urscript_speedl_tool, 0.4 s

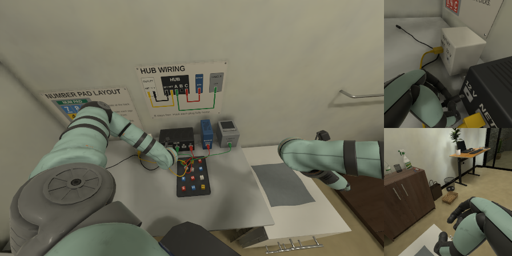R 424 407 196, 61 65 45, 47 16 -87, 10, tips 14 23 91, 14 56 92, 5 36 62. L -183 595 427, 19 70 69, 95 -31 4, 2, tips 15 -27 91, 16 -46 92, 5 -38 52. Base. Head 32 40. Camera 632, -3 69 73, 100 4 0

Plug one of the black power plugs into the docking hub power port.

speedl(in_tool([0.000, 0.000, 0.000, 0.00, 0.00, 0.00]), a=5) # right
rq_move(222) # right
set_thumb([0.000, 0.000, 0.000]) # right
set_index([0.000, 0.000, 0.000]) # right
set_middle([0.000, 0.000, 0.000]) # right
speedl(in_tool([0.005, 0.000, 0.005, -0.03, -0.02, 0.03]), a=5) # left
rq_move(255) # left
set_thumb([0.000, 0.000, 0.000]) # left
set_index([0.000, 0.000, 0.000]) # left
set_middle([0.000, 0.000, 0.000]) # left
set_base([0.000, 0.000, 0.000])
set_head([0.00, 0.00])
